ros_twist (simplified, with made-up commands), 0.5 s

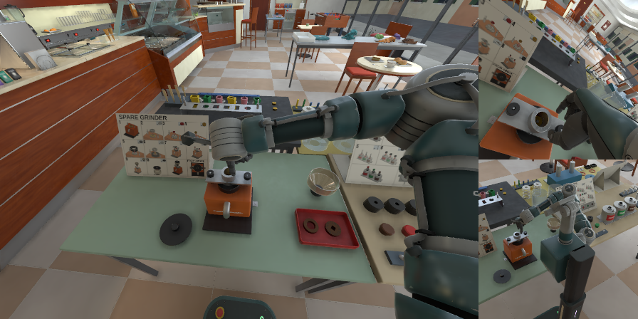R 482 56 239, 0 0 -100, 99 -11 0, 22, tips 14 21 124, 15 72 125, 6 44 74, -10 41 65, -21 39 59. Base. Head 6 46. Camera 134 6 636, 69 7 -72, 10 -99 0

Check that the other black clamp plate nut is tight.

twist: {linear: {x: 0.000, y: -0.076, z: -0.017}, angular: {x: 0.00, y: 0.00, z: 1.09}}
gripper: {position: 0.021}
thumb: {thumb_x: 0.000, thumb_y: 0.000, thumb_z: 0.000}
index: {index_x: 0.000, index_y: 0.000, index_z: 0.000}
middle: {middle_x: 0.000, middle_y: 0.000, middle_z: 0.000}
ring: {ring_x: 0.000, ring_y: 0.000, ring_z: 0.000}
little: {little_x: 0.000, little_y: 0.000, little_z: 0.000}
cmd_vel: {linear: {x: 0.000, y: 0.000}, angular: {z: 0.000}}
head: {pan: 0.00, tilt: 0.00}
